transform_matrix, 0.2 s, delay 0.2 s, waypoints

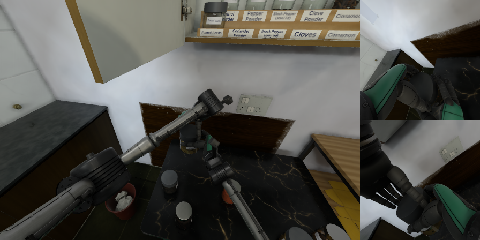R 543 -50 1044, 62 74 -26, 77 -64 1, 85, tips 15 -7 124, 22 92 125, 4 94 126, -12 94 122, -27 88 109. L 546 -50 1077, 0 0 -100, -86 -51 0, 85, tips 15 5 125, 20 -94 125, 3 -95 125, -13 -91 122, -28 -89 109. Base. Head 0 36. Camera 92 0 1469, 81 0 -59, 0 -100 0
right matrix: 0.158 0.768 0.620 0.543 0.208 -0.640 0.740 -0.050 0.965 0.012 -0.261 1.044; gripper: 0.085; thumb: 0.015 -0.007 0.124; index: 0.022 0.092 0.125; middle: 0.004 0.094 0.126; ring: -0.012 0.094 0.122; little: -0.027 0.088 0.109
left matrix: 0.508 -0.861 -0.002 0.546 -0.861 -0.508 0.001 -0.050 -0.002 0.001 -1.000 1.077; gripper: 0.085; thumb: 0.015 0.005 0.125; index: 0.020 -0.094 0.125; middle: 0.003 -0.095 0.125; ring: -0.013 -0.091 0.122; little: -0.028 -0.089 0.109
base: 0.000 0.000 0.000
head: -0.001 0.620

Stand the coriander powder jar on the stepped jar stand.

right matrix: 0.163 0.768 0.619 0.544 0.210 -0.640 0.739 -0.050 0.964 0.010 -0.265 1.044; gripper: 0.070; thumb: 0.013 0.040 0.124; index: 0.020 0.066 0.124; middle: 0.005 0.075 0.123; ring: -0.012 0.087 0.122; little: -0.027 0.087 0.109
left matrix: 0.507 -0.862 -0.003 0.547 -0.862 -0.507 0.000 -0.050 -0.002 0.002 -1.000 1.078; gripper: 0.070; thumb: 0.018 -0.038 0.125; index: 0.018 -0.062 0.122; middle: 0.005 -0.081 0.124; ring: -0.011 -0.083 0.122
base: 0.034 -0.008 0.000
